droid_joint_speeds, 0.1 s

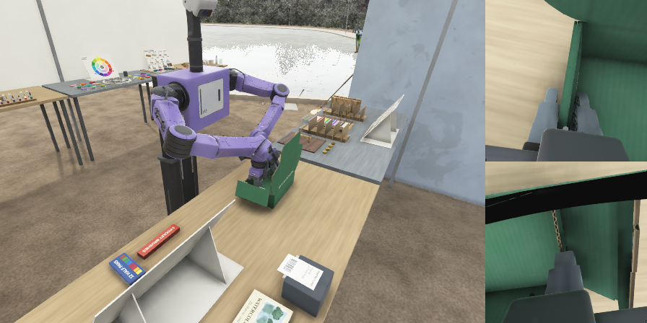R joints 78 43 80 106 -78 -90 92, 452 -140 854, 1 0 -100, 1 -100 0, 0. L joints 78 33 63 115 -126 -90 126, 462 103 820, 58 10 -81, -2 -99 -14, 21. Torso joints 793. Base. Camera 832 -1008 1514, -41 77 -48, 88 48 3

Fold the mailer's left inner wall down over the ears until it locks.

[0.00, 0.02, 0.00, 0.02, -0.01, 0.01, 0.00, 1.00, -0.03, -0.03, -0.04, -0.06, -0.05, 0.03, 0.00, 0.83, -0.001, 0.000, 0.000, 0.00]
